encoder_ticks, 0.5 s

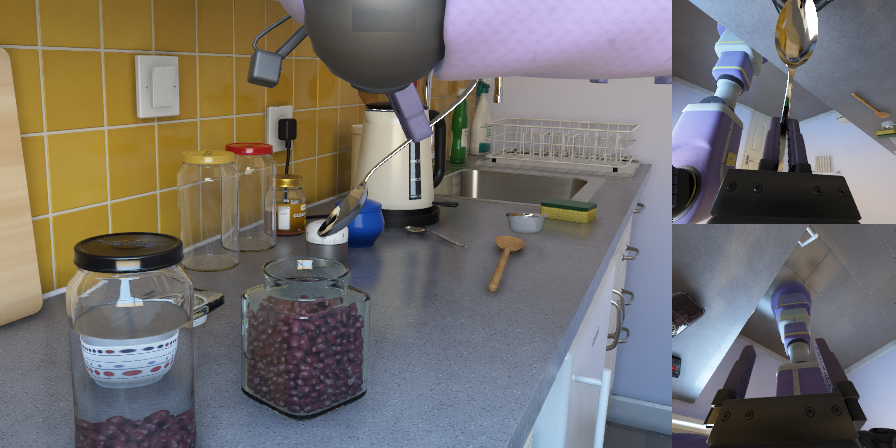R joints 116 9 -88 84 -67 97 -103, 326 37 290, 0 0 -100, 0 -100 0, 68. L joints 66 78 -42 98 115 -107 106, 294 284 241, -7 -44 -90, 99 -17 0, 9. Torso joints 460. Camera -262 544 289, 92 -32 -22, -32 -95 2
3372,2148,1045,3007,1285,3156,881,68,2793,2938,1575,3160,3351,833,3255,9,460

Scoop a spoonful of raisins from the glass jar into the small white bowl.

3373,2148,1045,3008,1286,3157,881,68,2783,2939,1577,3102,3373,823,3207,0,461
